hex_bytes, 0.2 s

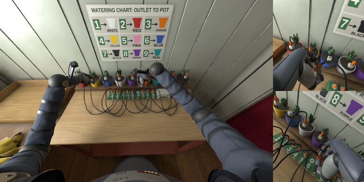R 17 451 459, -21 98 -7, -26 2 96, 1, tips 17 35 106, 18 58 108, 6 45 62, -10 43 56, -22 42 51. L -288 421 473, 61 72 35, 55 -7 -83, 2, tips 18 -34 106, 19 -58 107, 7 -45 63, -11 -43 56, -22 -42 51. Base. Head 0 48. Camera 592, 0 74 67, 100 0 0

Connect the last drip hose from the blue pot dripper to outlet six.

7FC8B68B18469696F2FFF8008008008008008008008008008008008008008008008BC7328B883F9377B8FFF8057DF7ED80581A7EC800800800800800800800800800800800800800800
